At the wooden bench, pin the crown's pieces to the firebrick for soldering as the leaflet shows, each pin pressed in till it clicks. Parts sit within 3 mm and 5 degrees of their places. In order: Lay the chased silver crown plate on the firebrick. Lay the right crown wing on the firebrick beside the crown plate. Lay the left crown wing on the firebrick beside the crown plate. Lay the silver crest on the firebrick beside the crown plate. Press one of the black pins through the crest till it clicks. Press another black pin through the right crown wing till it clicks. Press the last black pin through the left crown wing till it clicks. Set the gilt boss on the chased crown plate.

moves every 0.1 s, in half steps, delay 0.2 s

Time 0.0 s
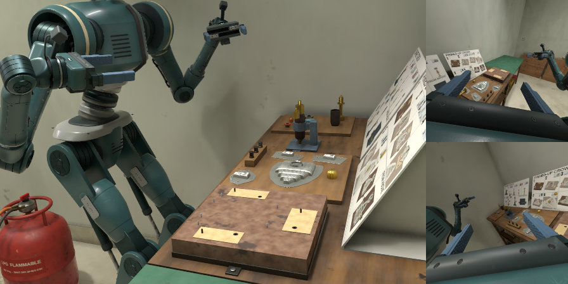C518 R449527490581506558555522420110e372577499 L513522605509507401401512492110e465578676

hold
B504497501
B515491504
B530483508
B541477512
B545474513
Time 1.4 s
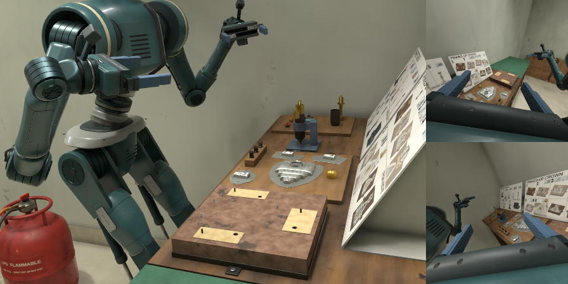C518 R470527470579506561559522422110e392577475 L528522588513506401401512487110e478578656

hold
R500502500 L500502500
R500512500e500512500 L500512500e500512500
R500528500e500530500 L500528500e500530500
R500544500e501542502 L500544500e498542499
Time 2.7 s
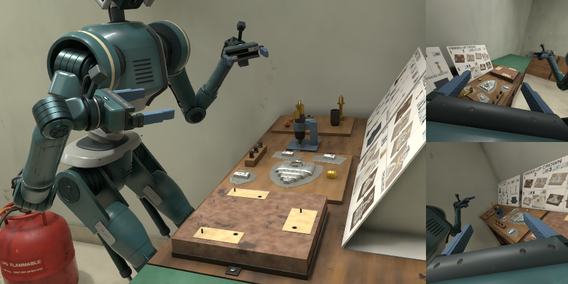C518 R470545470579506561559523422110e392594476 L528540588513507401401512487110e476595656

hold
hold
R516508499499502502460
R537516500495504504460
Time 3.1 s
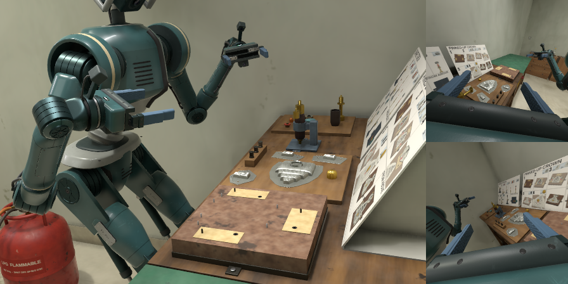C518 R470545470579506561559522422110e392595475 L528540588513507401401512487110e477596656

R559524502492508507460
R575530501490510507460
R592536500488512510461
R602540499487514512500
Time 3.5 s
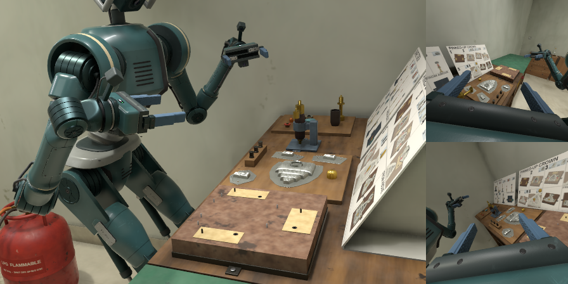C518 R479548470581511558555521419087e393595474 L528540588513507401401512487110e477596656

R605542503486516515500
R606544505486518515500
R604544507486518515500e551488468
R602546508486520517500e561490472
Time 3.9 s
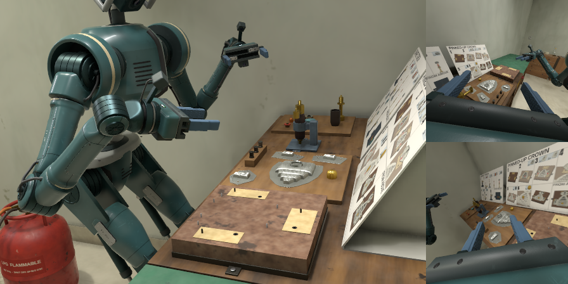C518 R500556470584524549545518413053e399592467 L528540588513507401401512487110e477596656

R600548515487520518500e569492478
R598548521487522518500e578494488
R592548531485524521500e588500501
R587550541486524525500e596506516
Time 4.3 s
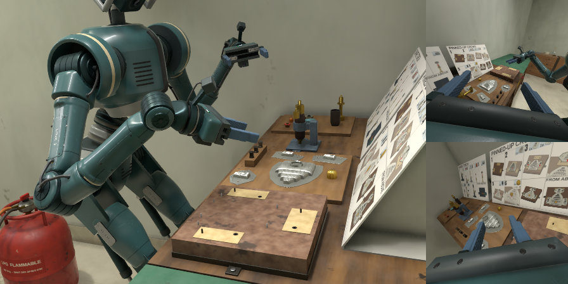C518 R522566473586538535532514406053e412590460 L528540588514507401401512487110e477596656

R576550553487526527500
R565548565487526527500
R550544577489528526500
R538542587491528528500
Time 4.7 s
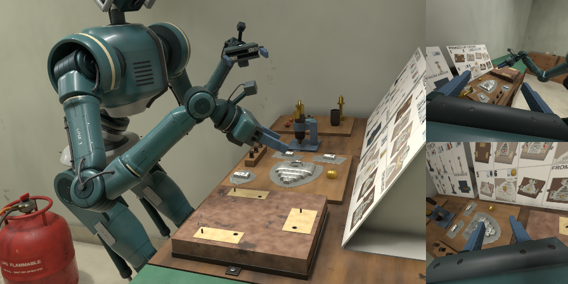C518 R539577482582556515513509401053e431591463 L528540588514507401401512487110e477596656

R523534593493526527500e586488546
R515530594493524525500e582470524
R507526581495520520500e570462513
R505520567497516518500e560464512
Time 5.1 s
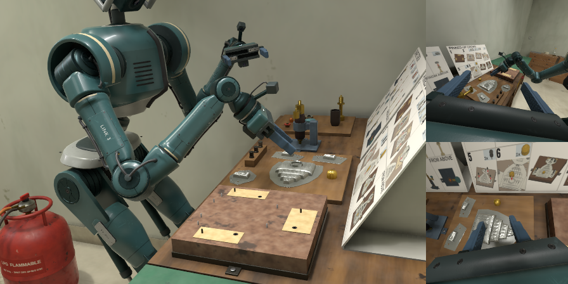C518 R546585500571571497492504400053e451591473 L528540588513507401401512487110e477596656

R501514546500512513500e543472510
R500508529500508508500e528482509
R500504515e514492504
hold
